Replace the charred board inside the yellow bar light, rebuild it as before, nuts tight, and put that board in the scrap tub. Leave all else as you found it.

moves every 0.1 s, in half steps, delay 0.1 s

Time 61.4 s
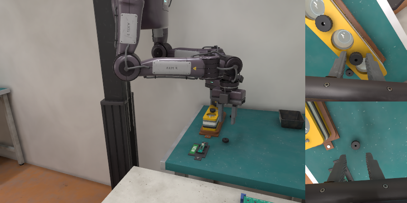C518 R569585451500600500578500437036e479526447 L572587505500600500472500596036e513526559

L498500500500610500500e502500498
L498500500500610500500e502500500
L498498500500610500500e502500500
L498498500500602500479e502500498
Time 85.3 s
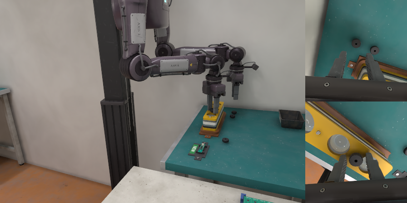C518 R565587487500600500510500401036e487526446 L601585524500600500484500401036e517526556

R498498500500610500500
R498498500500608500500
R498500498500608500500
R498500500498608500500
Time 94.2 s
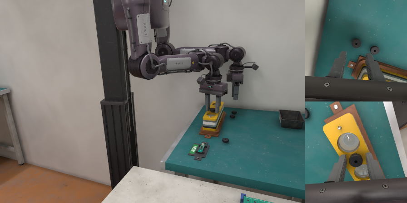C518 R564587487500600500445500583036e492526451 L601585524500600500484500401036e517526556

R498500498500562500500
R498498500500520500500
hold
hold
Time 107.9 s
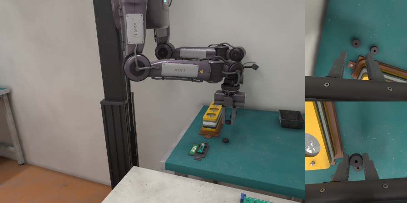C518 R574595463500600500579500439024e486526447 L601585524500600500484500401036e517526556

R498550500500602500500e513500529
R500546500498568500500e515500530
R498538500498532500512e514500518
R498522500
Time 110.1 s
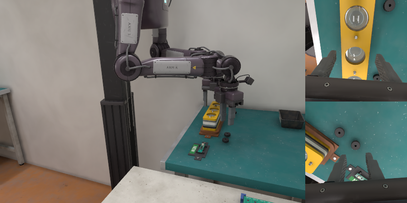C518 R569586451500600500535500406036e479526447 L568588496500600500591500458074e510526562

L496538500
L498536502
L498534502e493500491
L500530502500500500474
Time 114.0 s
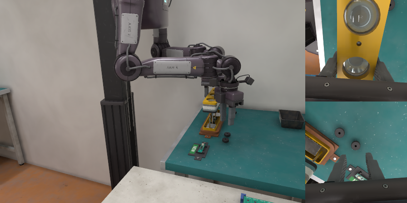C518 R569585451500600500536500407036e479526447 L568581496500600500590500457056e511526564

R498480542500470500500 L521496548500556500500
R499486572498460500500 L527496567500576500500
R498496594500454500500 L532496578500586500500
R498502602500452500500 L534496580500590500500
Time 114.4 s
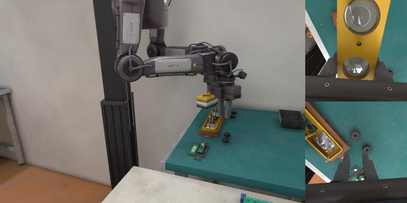C518 R569583466500600500561500421023e481526444 L575581509500600500554500416056e504526566

R497502604500452500500 L534496578500592500500
R498502602502452500500 L534496578500594498500
R498502598502456500500 L532496576500590498500
R498502580500464500500 L525496565502576500500
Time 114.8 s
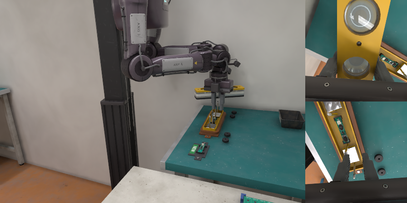C518 R569584486500600500583500444023e487526445 L582581525500600499494499400056e500525564

R498500556500474500500 L519494548502556500500
R497498528502486500500 L512494523502530498500
L502494504500510498500
hold
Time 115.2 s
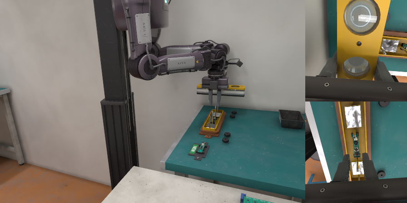C518 R569584496499600499591500459023e492526448 L586581534500600500459500409056e499525560

hold
hold
hold
hold
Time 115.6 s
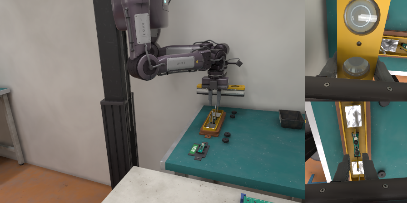C518 R569584496500600500591500459023e492526449 L585581534500600500459500409056e499525560

R498500498
hold
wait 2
R496522496
R495546493
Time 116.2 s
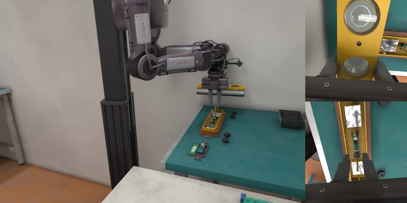C518 R569585496500600500591500459023e492526449 L585581534500600500459500409056e499525560

R495556493
R497554494
R496540496
R498526498
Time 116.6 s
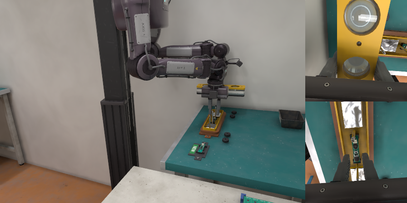C518 R568597495499600500591501459023e492526449 L585581534500600500459500409056e499525560

R498518500500500498500
R498516500
R496510498
hold
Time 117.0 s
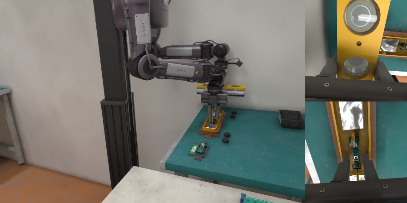C518 R568601495500600500591500459023e492526450 L585581534500600500459500409056e499525560

hold
R498498500500500500484
hold
hold
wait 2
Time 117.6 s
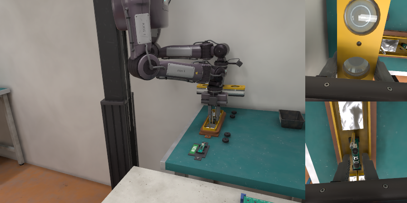C518 R568601495500600500591500459013e492526450 L585581534500600500459500409056e499525560

hold
hold
R498498498500500500497
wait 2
R498492500
R498482500
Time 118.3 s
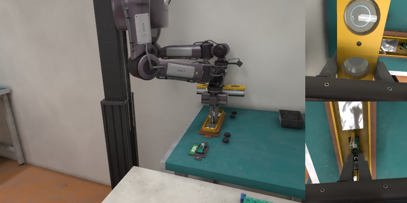C518 R568601495500600500591500459008e492526450 L585581534500600500459500409056e499525560

R498464498
R496446498
R496426500
R497418494
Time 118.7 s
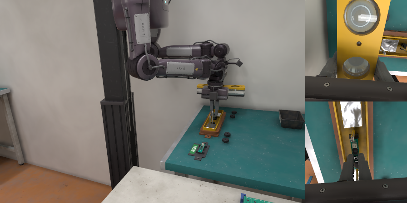C518 R568592494500600500591500459008e491527448 L585581534500600500459500409056e499525560

R493446453
R487482410
R483498392
R483498390
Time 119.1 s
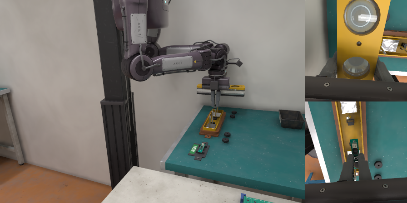C518 R567582482500600500591500459008e482526444 L585581534500600500459500409056e499525560

R483498390
R483498392
R485498394
R485500394
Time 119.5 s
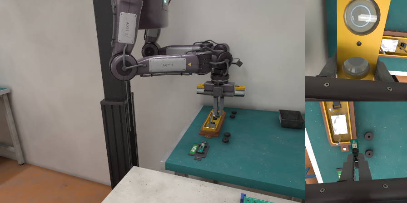C518 R563582457500600500591500459008e473524447 L585581534500600500459500409056e499525560

R485506394
R486516402
R489544429
R492570457
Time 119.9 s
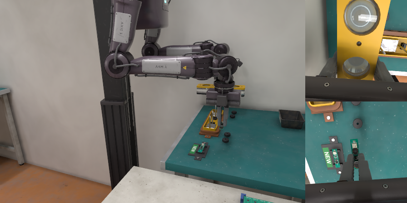C518 R560585435500600500591500459008e472524452 L585581534500600500459500409056e499525560

R496580479
R499578494e513502489
R498560502e513502495
R498538502500500500518
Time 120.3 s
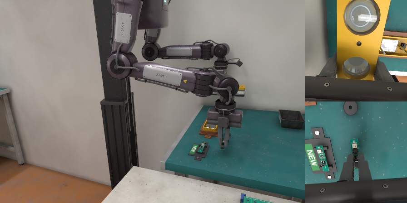C518 R560602431499600500591501459008e475525450 L585581533500600500459500409056e499525560

R498518500
hold
hold
hold
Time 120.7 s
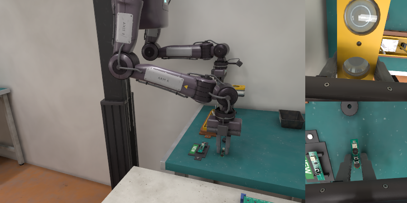C518 R560606431499600500591501459026e475525450 L585581534500600500459500409056e499525560

hold
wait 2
R496468502
R487440505
R452448515
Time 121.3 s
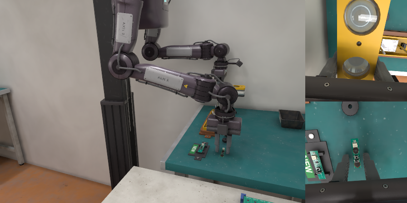C518 R560601431500600500591500459026e473524451 L585581533500600500459500409056e499525560

R417472526
R415488527
R435496522
R467500511500500500500
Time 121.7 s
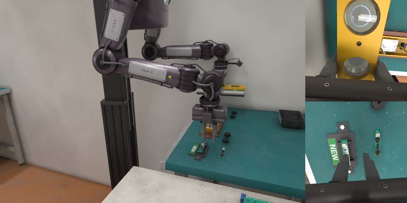C518 R544595436500600500591500459026e457519454 L585581534500600500459500409056e499525560

R490500503
hold
hold
R500520498
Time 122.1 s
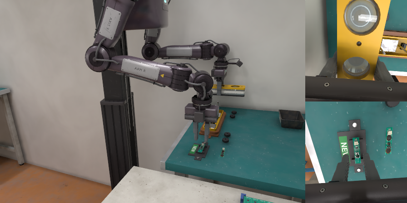C518 R542596437500600500591500459026e456518454 L586581533500600500459500409056e499525560

R502538498
R502534500
R500522500
R498516500
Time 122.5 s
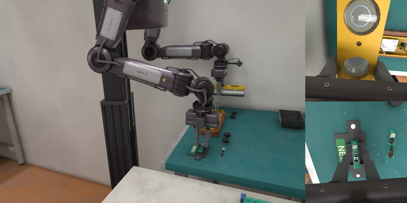C518 R543602437500600500591500459026e458519452 L585581534500600500459500409056e499525560

R498514500
R498508502
R498502502
hold
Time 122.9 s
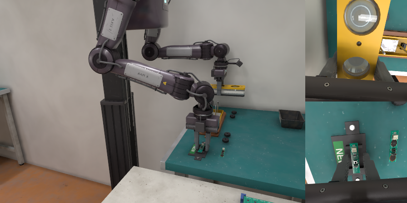C518 R543605437500600500591500459026e459519452 L585581534500600500459500409056e499525560

R498500500500500500483
hold
R498498500
hold
hold
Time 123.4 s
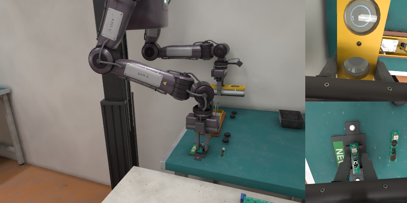C518 R543605437500600500591500459013e459519452 L585581534500600500459500409056e499525560

hold
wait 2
R498494500
R498484500
R498460502
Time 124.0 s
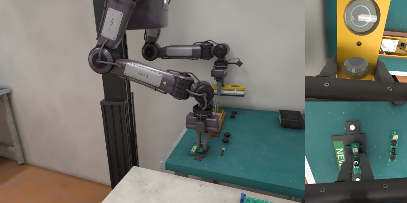C518 R543603437500600500591500459013e458519452 L585581534500600500459500409056e499525560

R500438504
R505420515
R513416531
R528444561
